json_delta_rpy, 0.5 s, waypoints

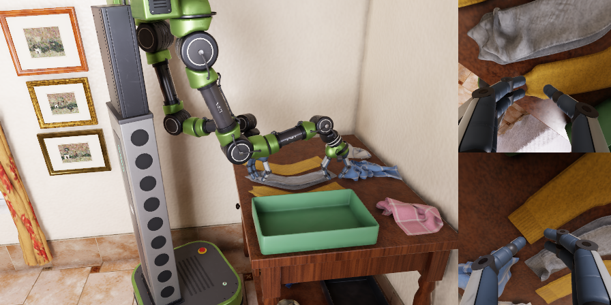R 592 -341 819, -1 0 -100, -86 52 1, 29, tips 0 -23 145, 12 23 146, -12 23 146. L 327 -183 819, 0 0 -100, 27 -96 0, 28, tips 0 23 145, 12 -22 146, -12 -22 146. Base. Camera -328 -1252 1542, 39 81 -43, 89 -46 -5

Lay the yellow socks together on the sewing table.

{"right": {"position": {"x": -1.9, "y": -9.7, "z": -38.0}, "rotation": {"roll": -0.1, "pitch": -0.1, "yaw": 0.0}, "grip": 0.25, "thumb": {"thumb_x": 0.0, "thumb_y": -2.4, "thumb_z": 0.6}, "index": {"index_x": 0.0, "index_y": 0.8, "index_z": 0.2}, "middle": {"middle_x": 0.0, "middle_y": 0.9, "middle_z": 0.2}}, "left": {"position": {"x": -8.1, "y": -10.4, "z": -37.9}, "rotation": {"roll": -0.2, "pitch": 0.1, "yaw": -0.3}, "grip": 0.26, "thumb": {"thumb_x": 0.0, "thumb_y": 2.7, "thumb_z": 0.9}, "index": {"index_x": 0.0, "index_y": -1.9, "index_z": 0.7}, "middle": {"middle_x": 0.0, "middle_y": -1.8, "middle_z": 0.7}}}
